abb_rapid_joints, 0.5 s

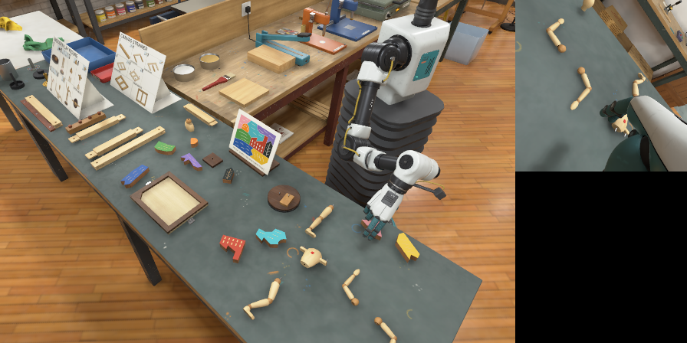R joints 20 26 102 -7 -113 52, 420 -450 1029, -19 3 -98, 40 -91 -11, 96, tips 15 -12 123, 24 105 124, 6 106 125, -10 40 66, -22 39 60. Torso joints 453. Base. Camera 810 -1072 1887, -63 32 -71, 45 89 0
MoveAbsJ [19.6,26.0,102.0,-6.5,-113.4,52.2], vmax, fine, tool0;
g_MoveTo 96.0;
Set_thumb [15.1,-12.3,123.0];
Set_index [24.1,105.4,124.3];
Set_middle [6.2,106.3,125.3];
Set_ring [-9.8,40.2,66.5];
Set_little [-21.7,39.5,59.6];
Set_torso [452.9];
Set_base [0.0,0.0,0.0];

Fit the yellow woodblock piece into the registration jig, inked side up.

MoveAbsJ [24.2,10.1,93.4,-30.1,-112.3,57.8], vmax, fine, tool0;
Set_thumb [14.9,-12.0,123.1];
Set_index [23.6,105.5,124.3];
Set_middle [5.4,106.3,125.3];
Set_ring [-9.7,40.2,66.6];
Set_little [-21.5,39.5,59.5];
Set_base [-0.1,0.0,0.0];
